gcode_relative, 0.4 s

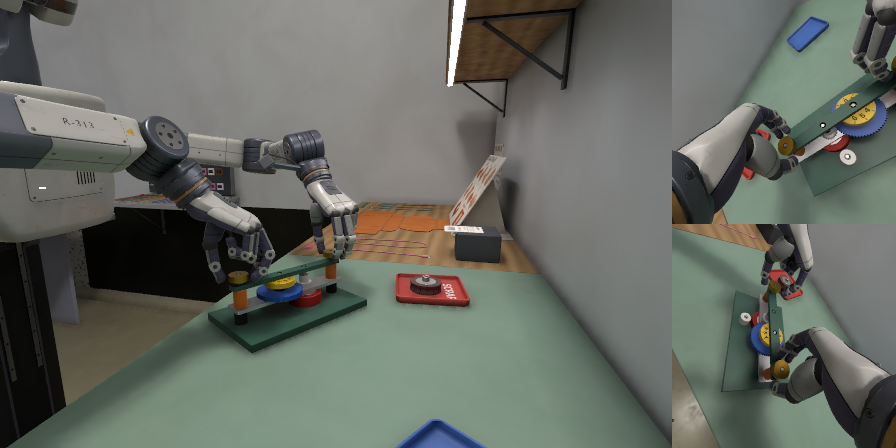R 510 -73 922, 0 -1 -100, 89 45 -1, 37, tips 15 20 125, 24 73 126, 6 73 125, -10 41 61, -22 40 56. L 626 88 922, 0 0 -100, -78 62 0, 38, tips 15 -21 124, 24 -74 125, 7 -73 125, -10 -40 64, -22 -40 56. Base. Camera 781 -603 1121, -20 96 -20, 98 20 0

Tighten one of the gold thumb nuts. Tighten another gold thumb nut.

T1 G91 G1 X0.2 Y-1.0 Z-0.4 A-0.3 B-0.1 C33.5 S37.8
T1 M100 (ring) 0.1 -0.1 2.4
T1 M100 (little) 0.2 -0.2 3.8
T2 G91 G1 X1.4 Y-0.5 Z0.7 A0.0 B0.1 C33.4 S37.2
T2 M100 (index) 0.0 1.2 0.0
T2 M100 (ring) 0.0 0.3 1.0
T2 M100 (little) -0.4 0.5 2.2
